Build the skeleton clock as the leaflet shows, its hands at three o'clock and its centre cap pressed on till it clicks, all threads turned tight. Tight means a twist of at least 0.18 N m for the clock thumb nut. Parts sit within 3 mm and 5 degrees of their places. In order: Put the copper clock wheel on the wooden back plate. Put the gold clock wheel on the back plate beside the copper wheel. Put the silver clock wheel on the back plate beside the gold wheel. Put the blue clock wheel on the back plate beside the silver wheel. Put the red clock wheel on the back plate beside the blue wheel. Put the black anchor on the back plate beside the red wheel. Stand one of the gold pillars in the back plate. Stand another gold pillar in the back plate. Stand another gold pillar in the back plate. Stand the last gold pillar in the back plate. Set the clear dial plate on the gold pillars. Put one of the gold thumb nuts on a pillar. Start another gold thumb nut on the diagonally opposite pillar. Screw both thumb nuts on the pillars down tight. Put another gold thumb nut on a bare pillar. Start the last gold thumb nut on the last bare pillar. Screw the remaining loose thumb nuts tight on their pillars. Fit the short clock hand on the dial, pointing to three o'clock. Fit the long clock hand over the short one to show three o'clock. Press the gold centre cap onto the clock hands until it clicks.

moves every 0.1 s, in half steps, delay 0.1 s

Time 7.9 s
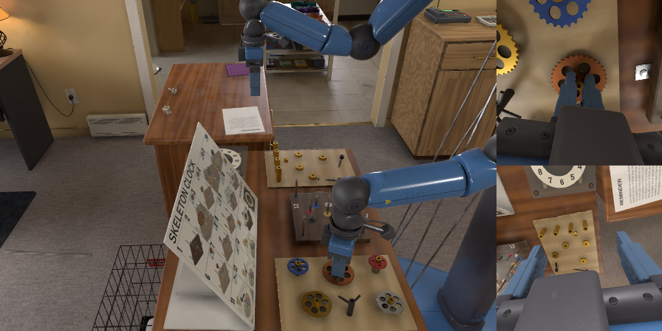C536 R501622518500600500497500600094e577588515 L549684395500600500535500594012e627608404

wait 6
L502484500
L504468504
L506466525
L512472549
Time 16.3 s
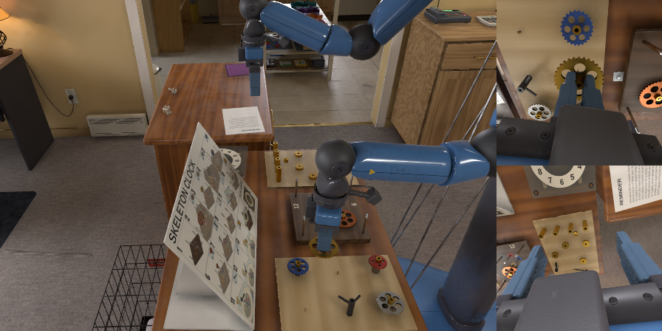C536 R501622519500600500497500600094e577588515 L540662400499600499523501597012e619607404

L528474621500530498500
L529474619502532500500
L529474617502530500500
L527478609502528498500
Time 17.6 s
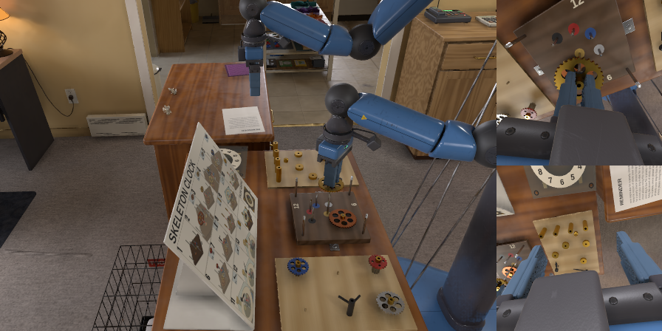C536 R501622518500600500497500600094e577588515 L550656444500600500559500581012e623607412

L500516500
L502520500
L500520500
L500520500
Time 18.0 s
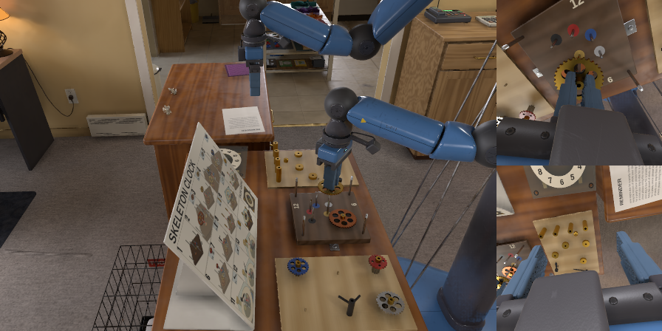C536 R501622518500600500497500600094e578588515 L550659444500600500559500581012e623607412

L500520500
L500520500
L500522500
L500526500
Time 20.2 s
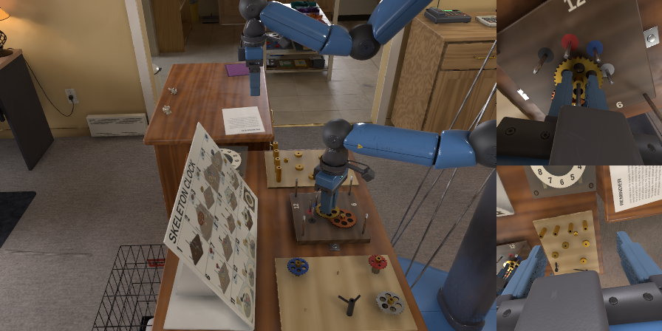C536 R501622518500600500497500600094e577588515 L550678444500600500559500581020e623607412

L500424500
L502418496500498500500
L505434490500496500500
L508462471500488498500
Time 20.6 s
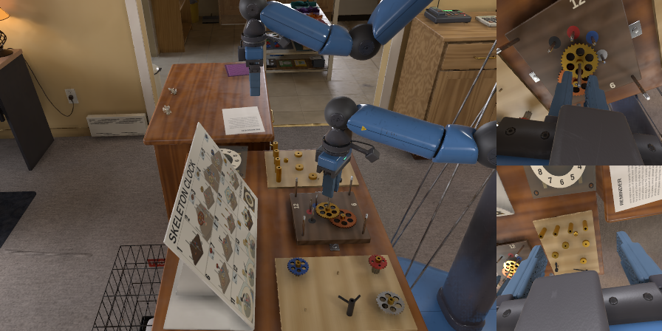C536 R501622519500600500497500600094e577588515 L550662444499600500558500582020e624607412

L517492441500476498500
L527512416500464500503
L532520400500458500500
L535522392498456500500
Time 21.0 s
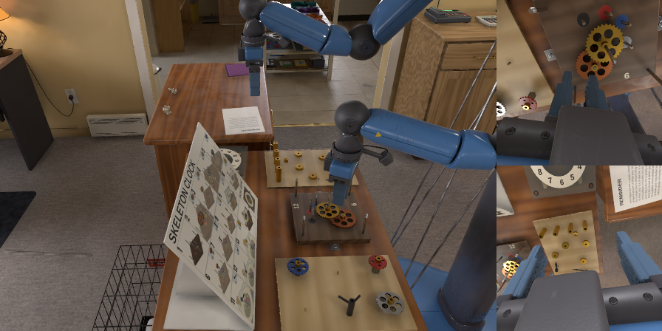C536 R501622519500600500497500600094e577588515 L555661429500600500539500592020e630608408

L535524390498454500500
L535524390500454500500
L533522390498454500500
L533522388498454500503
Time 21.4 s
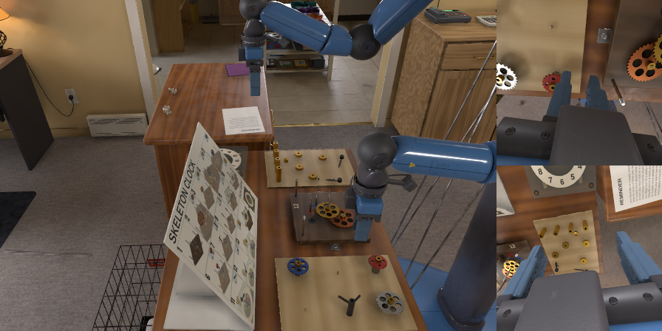C536 R501622518500600500497500600094e577588515 L563666404500600501505499600023e641609405

L533524388498454500500
L533524394498456500500
L530520404498460500500
L522522426498468500500
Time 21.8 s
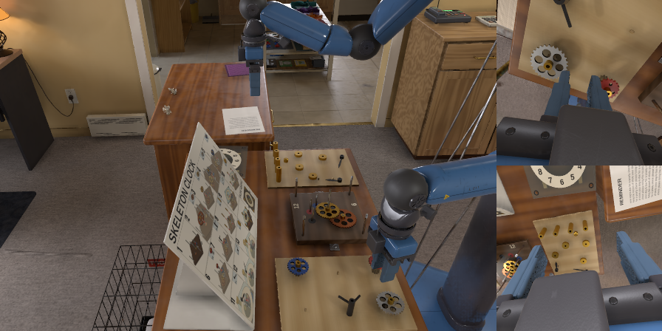C536 R501622518500600500497500600094e577588515 L570671381500600501470499596026e645608407

L511526457498482500500
L503520482498494500500
hold
L500502500
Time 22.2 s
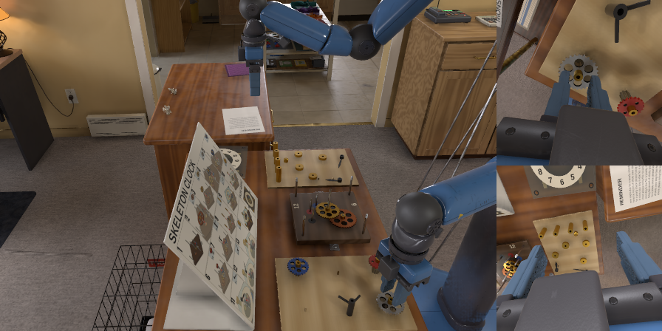C536 R501622518500600500497500600094e578588515 L572676372500600500459500591026e644608408

L500500500
hold
hold
L500508500
L500516498
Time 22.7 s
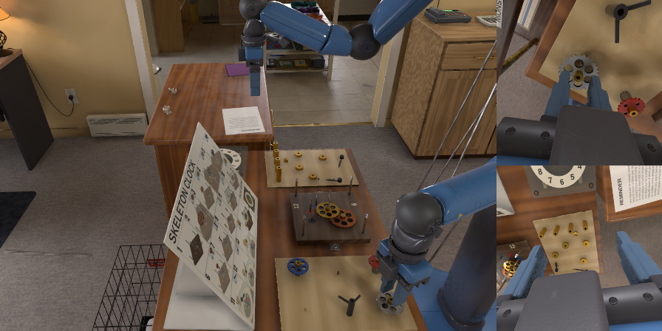C536 R501622518500600500497500600094e577588515 L572676372500600500459500591026e644608408

L500518498
L500518500
L500510500
hold
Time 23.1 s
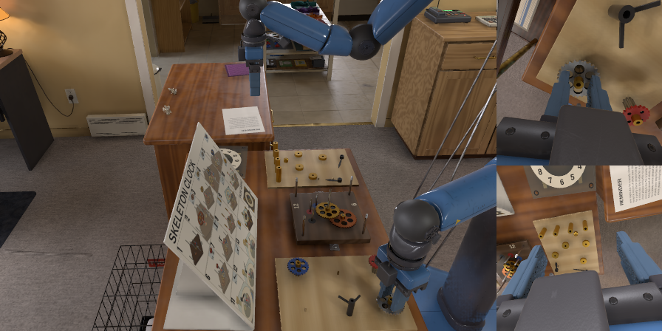C536 R501622518500600500497500600094e577588515 L572680372500600500459500591026e643609407

hold
L502500500500498500474
hold
L500500500500500500500
hold
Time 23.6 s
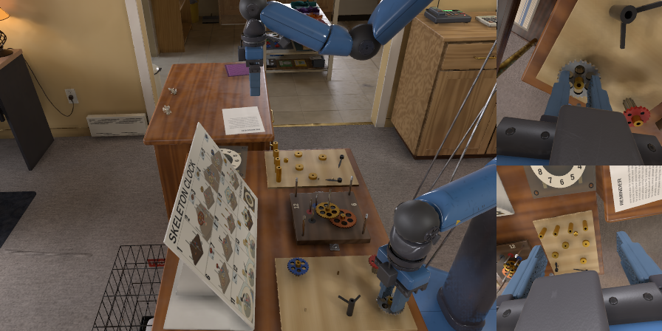C536 R501622518500600500497500600094e577588515 L572680372500600500459500591021e643609407

hold
hold
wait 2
L500484500
L498468504
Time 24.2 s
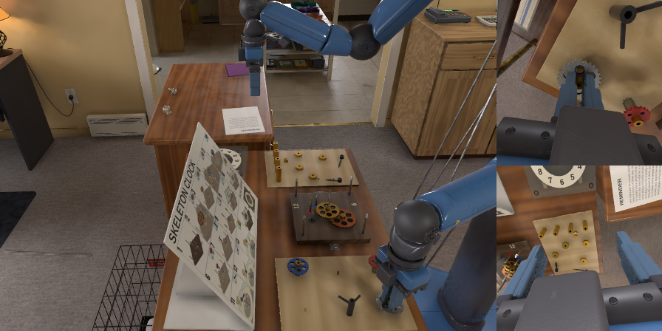C536 R501622518500600500497500600094e577588515 L572680372500600500459500591011e643609407

L490462525
L480462551
L470462576
L460464593
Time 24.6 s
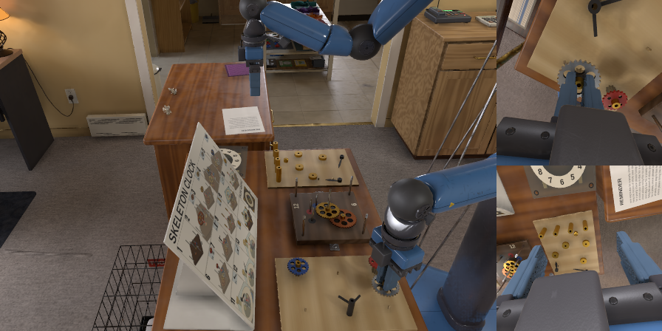C536 R501622518500600500497500600094e577588515 L569671380500600500459501591011e644608407

L456464601
L456464605
L457464605
L457462605
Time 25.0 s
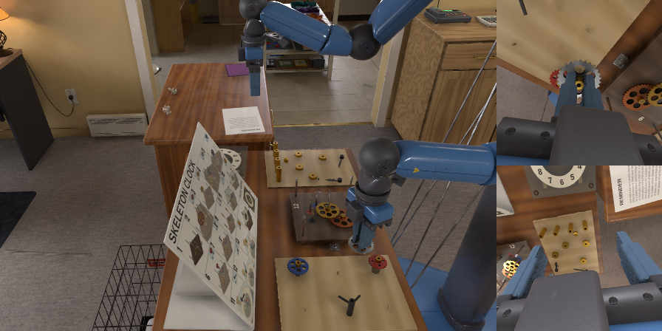C536 R501622518500600500497500600094e577588515 L560663403500600499459501591011e641609405

L463462605
L471464608
L481464611
L491464612
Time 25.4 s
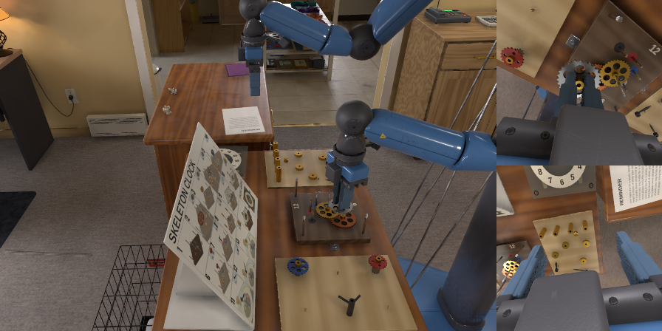C536 R501622518500600500497500600094e577588515 L552655426500600499459501591011e630608407

L499476608
L504494601
L504520575
L502540546
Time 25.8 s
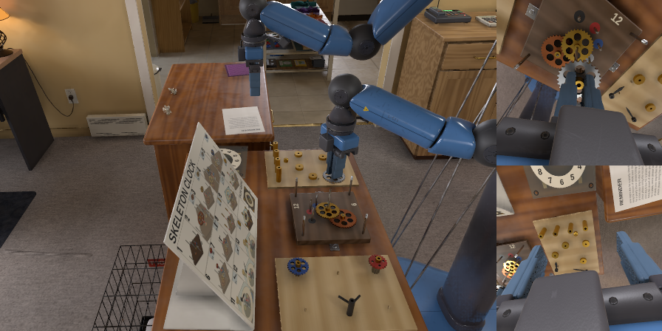C536 R501622519500600500497500600094e577588515 L552652449500600499459501591011e623607413

L500554522
L499558510
L500550502
L500536500
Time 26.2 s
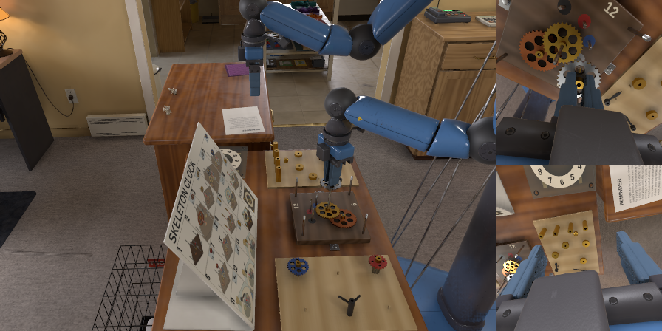C536 R501622518500600500497500600094e577588515 L552664454500600500459500591011e622607415

L500518500
L502504500
hold
hold
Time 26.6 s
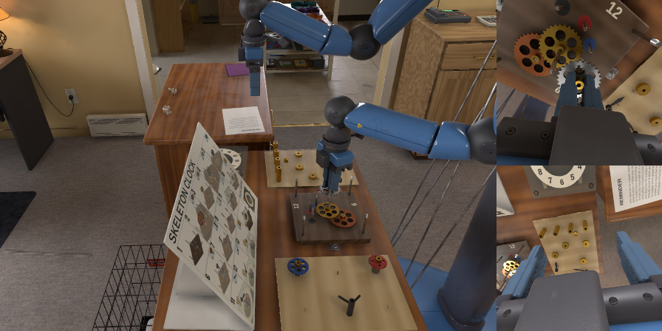C536 R501622519500600500497500600094e577588515 L553668454500600500459500591011e622607414

hold
L500508500
L500516500
L502518500
L502520500
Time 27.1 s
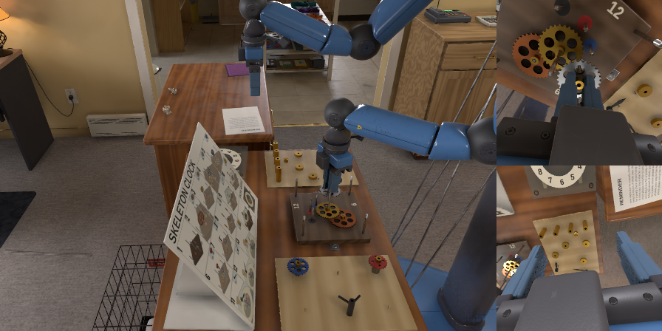C536 R501622518500600500497500600094e577588515 L553670454500600500459500591011e622607414

L500522500
L500522500
L500518500
L500516500
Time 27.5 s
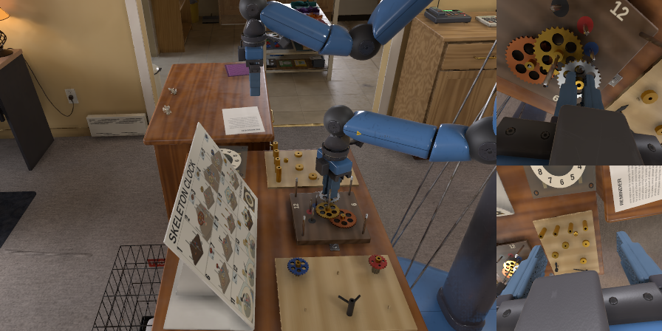C536 R501622518500600500497500600094e577588515 L553675454500600500459500591011e622607415

L500510500
hold
hold
L500500500500500500510
L500500500500500500509
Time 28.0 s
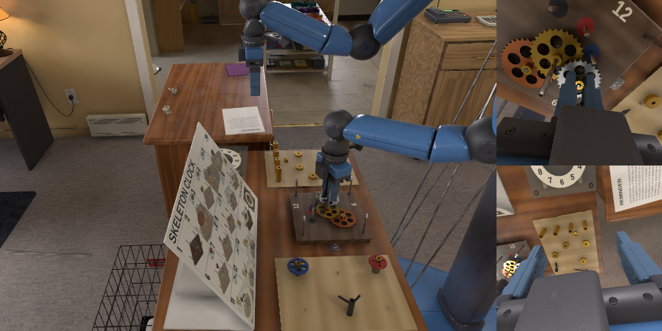C536 R501622518500600500497500600094e577588515 L553677454500600500459500591011e621607415

hold
hold
L500496500
L500484500
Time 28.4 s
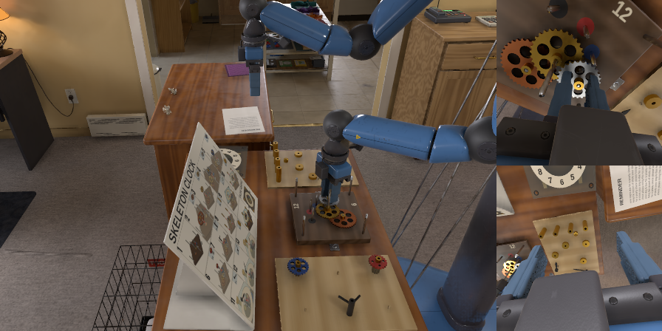C536 R501622518500600500497500600094e577588515 L553677454500600500459500591020e621607415

L502468500
L502440498
L500418494
L498420476
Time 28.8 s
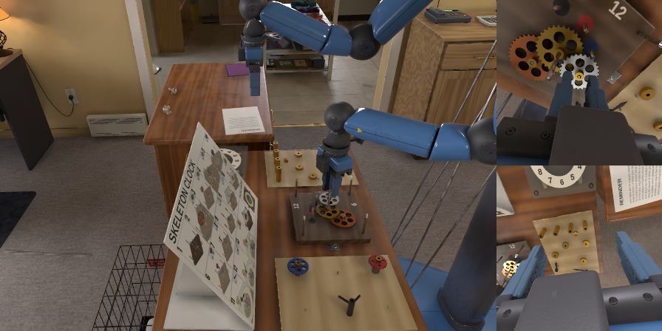C536 R501622518500600500497500600094e577588515 L553669454500600500459500591020e622607414

L498440454
L496476425
L490506401500500500503
L476522394
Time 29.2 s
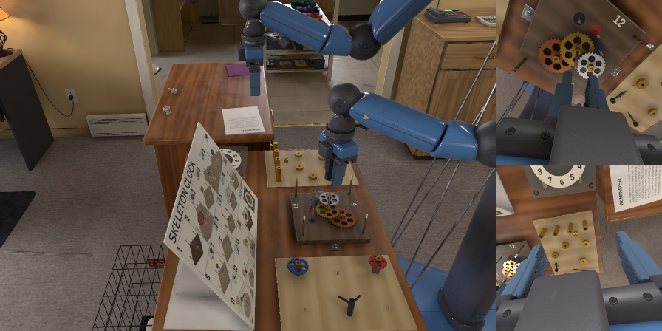C536 R501622519500600500497500600094e577588515 L552657444500600500459500591020e624607411

L464528397498500500504
L450530404
L439530409
L435530411
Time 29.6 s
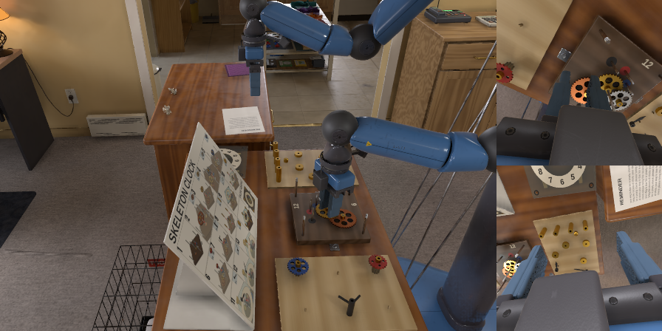C536 R502622518500600500497500600094e578588515 L544662421500600500459500591024e623607408

L435530413
L438526419
L447524430500500500503
L465526455
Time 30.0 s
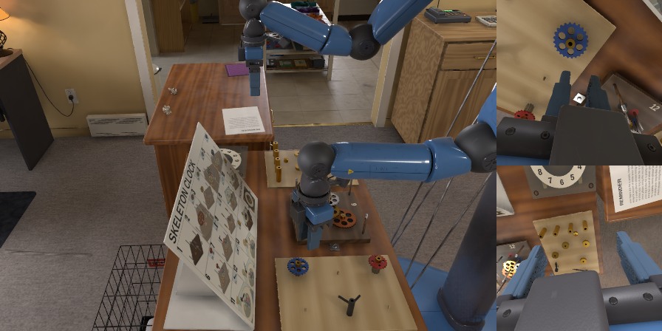C536 R501622519500600500497500600094e578588515 L530669402500600500459500591024e610604404

L483526481
L494514496
hold
hold
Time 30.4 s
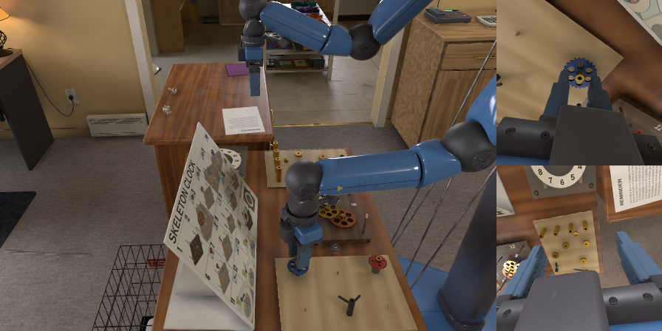C536 R501622518500600500497500600094e578588515 L525674396501600500459500591027e604602402

L502500500
hold
hold
hold
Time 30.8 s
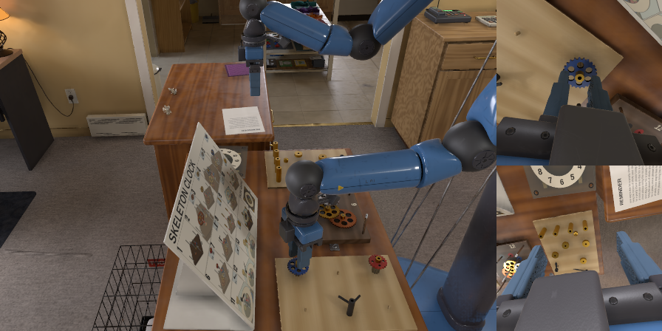C536 R501622518500600500497500600094e578588515 L526674396500600500459500591027e604602402

L500508500
L500516500
L500518502500500502500
L500516502
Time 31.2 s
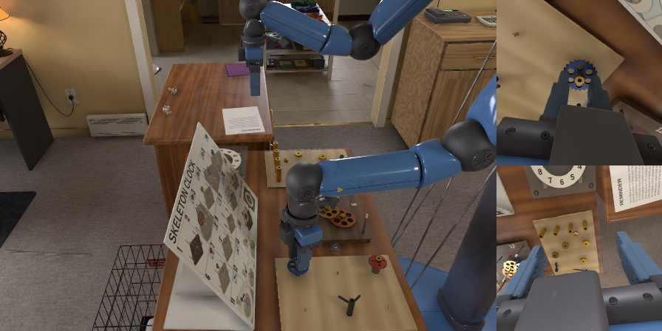C536 R501622519500600500497500600094e577588515 L526676396501600500459500591027e603602402

L500510500
hold
hold
L500500500500500500473
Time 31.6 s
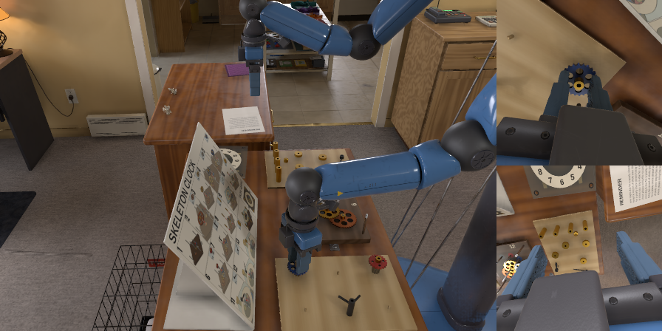C536 R501622518500600500497500600094e577588515 L525678396500600500459500591027e603602402

hold
hold
hold
hold
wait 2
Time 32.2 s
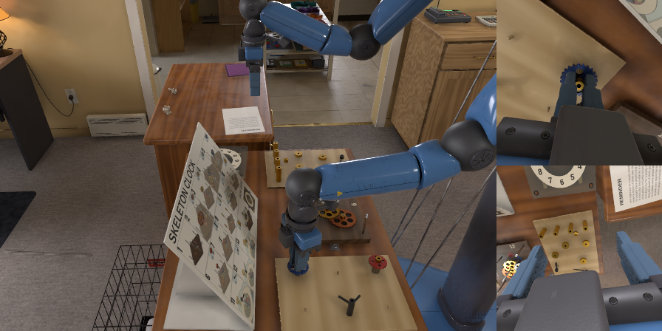C536 R501622518500600500497500600094e577588515 L525678396500600500459500591012e603602402

hold
L500484500
L504466504
L515452517
L531448535
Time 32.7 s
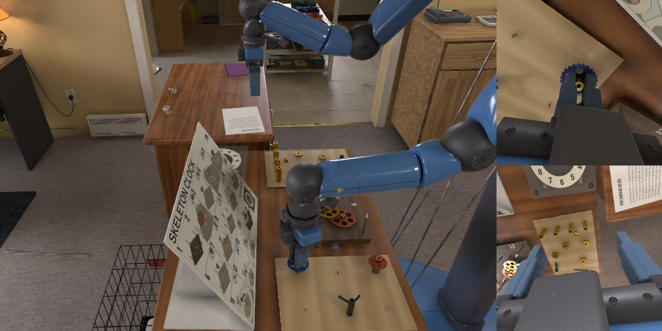C536 R501622518500600500497500600094e577588515 L525675396500600500459500591011e604602402

L547456560
L560468581
L557472595
L544474604
